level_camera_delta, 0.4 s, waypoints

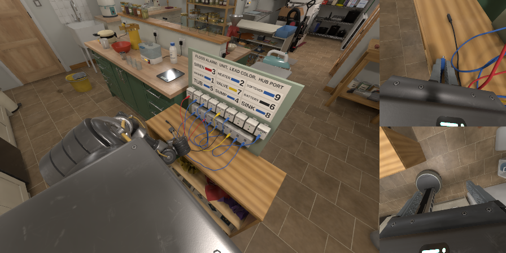R 510 302 -136, 0 100 0, 67 0 -74, 110. L -96 715 553, -27 65 71, 94 0 35, 11. Base. Head 48 47. Camera 745, 0 73 68, 100 0 0

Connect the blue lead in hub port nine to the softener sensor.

R500500499 L535454443485540505495 B500500500 E499500
